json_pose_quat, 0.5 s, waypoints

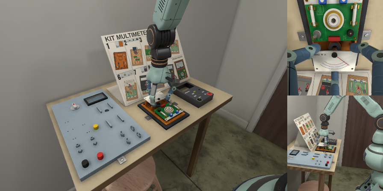R 467 -51 36, 1 -1 -100, 41 91 0, 69, tips 0 -41 146, 36 20 146, -40 23 147. Camera 33 255 399, 73 -40 -55, -49 -87 -1
{"arm": {"position": [0.467, -0.051, 0.036], "rotation": [0.007, 0.207, 0.978, -0.001], "gripper": 0.069, "thumb": [0.000, -0.041, 0.146], "index": [0.036, 0.020, 0.146], "middle": [-0.040, 0.023, 0.147]}}

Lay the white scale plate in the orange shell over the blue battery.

{"arm": {"position": [0.466, -0.051, 0.031], "rotation": [0.005, 0.201, 0.979, -0.003], "gripper": 0.052, "thumb": [0.000, -0.033, 0.145], "index": [0.025, 0.017, 0.144], "middle": [-0.026, 0.014, 0.144]}}
